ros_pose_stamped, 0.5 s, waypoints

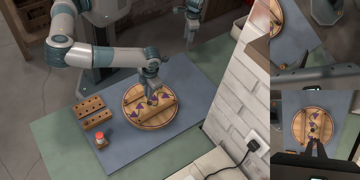R 608 -196 931, -1 0 -100, 99 -17 -1, 16. L 485 199 934, 0 0 -100, -80 59 0, 61. Base. Camera 1108 -698 1966, -44 37 -81, 65 76 -1
right_pose: {position: {x: 0.6080, y: -0.1962, z: 0.9308}, orientation: {x: -0.764, y: -0.645, z: 0.006, w: 0.002}}
right_gripper: {position: 0.0161}
left_pose: {position: {x: 0.4850, y: 0.1994, z: 0.9340}, orientation: {x: 0.451, y: -0.893, z: 0.000, w: 0.001}}
left_gripper: {position: 0.0609}
base: {forward: 0.0000, left: 0.0000, turn_left: 0.000}

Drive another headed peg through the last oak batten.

right_pose: {position: {x: 0.6628, y: -0.0802, z: 0.9186}, orientation: {x: -0.757, y: -0.653, z: 0.002, w: 0.001}}
right_gripper: {position: 0.0078}
left_pose: {position: {x: 0.4852, y: 0.1992, z: 0.9341}, orientation: {x: 0.451, y: -0.893, z: 0.002, w: 0.001}}
base: {forward: 0.0000, left: 0.0000, turn_left: -0.001}
